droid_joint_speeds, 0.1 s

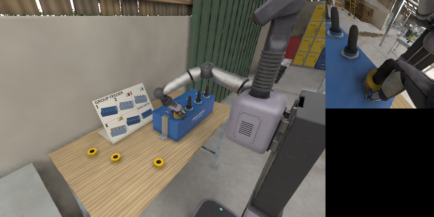R joints 106 9 50 73 123 104 39, 467 -98 173, 12 -35 -93, -95 -31 -1, 59, tips 13 4 105, 20 75 106, 5 75 105, -8 34 55. Torso joints 805. Base. Camera -24 619 713, 57 -65 -50, -76 -65 0

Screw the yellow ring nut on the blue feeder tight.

[0.44, 0.14, -0.12, 1.23, -1.03, -0.56, -0.91, 0.27, 0.000, 0.000, 0.000, 0.000, 0.000, 0.000, 0.000, 0.000, 0.000, 0.000, 0.000, 0.000, 0.000, 0.000, 0.000, 0.00]
